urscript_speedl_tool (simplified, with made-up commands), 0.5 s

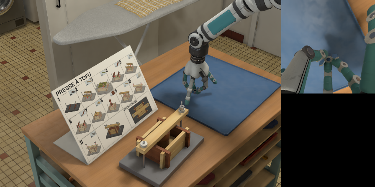R 226 1017 1430, 0 100 0, -74 0 67, 11, tips 0 -14 145, 103 -33 137, 7 12 146, -8 10 145, -102 -33 139. Base. Camera 1086, 0 59 81, 100 1 0

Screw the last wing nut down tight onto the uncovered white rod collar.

speedl(in_tool([0.113, -0.029, -0.202, -0.01, -0.01, -0.48]), a=5)
rq_move(255)
set_thumb([0.000, 0.000, 0.000])
set_index([-0.019, 0.006, 0.011])
set_middle([0.003, -0.002, -0.002])
set_ring([0.001, 0.000, 0.000])
set_little([0.006, 0.002, 0.004])
set_base([0.000, 0.000, 0.000])
